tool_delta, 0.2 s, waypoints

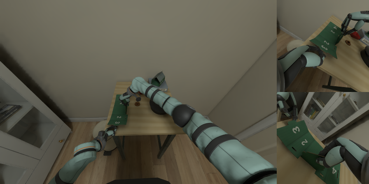R -92 504 421, 0 100 0, -100 0 1, 0, tips 13 27 104, 17 37 103, 4 37 104. L -109 534 243, 83 43 35, 53 -45 -72, 0, tips 28 -65 79, 24 -92 102, 4 -33 54. Base. Camera 572, 0 67 74, 100 -1 0

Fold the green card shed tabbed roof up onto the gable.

R499499505500500500500t501515495i499492496m500497498 L529489512507501497500t500500500i500500500m500500500 B500500500
